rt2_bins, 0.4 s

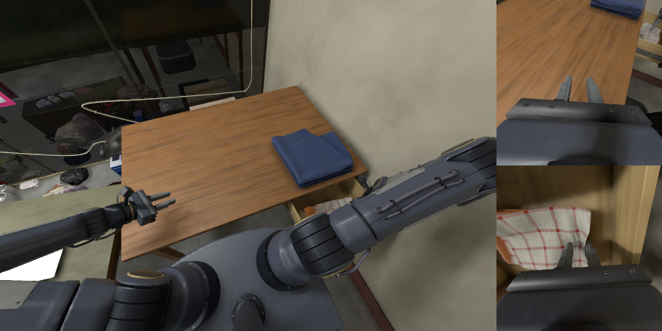R 160 -565 687, 0 7 -100, -4 -100 -7, 24. L 374 180 872, 36 -75 -56, -90 -43 0, 28. Base. Head -17 57. Camera 38 -21 1505, 51 -16 -84, -30 -96 0

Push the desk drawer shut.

0 128 120 129 121 127 128 200 128 128 128 128 128 128 190 128 128 128 128 128
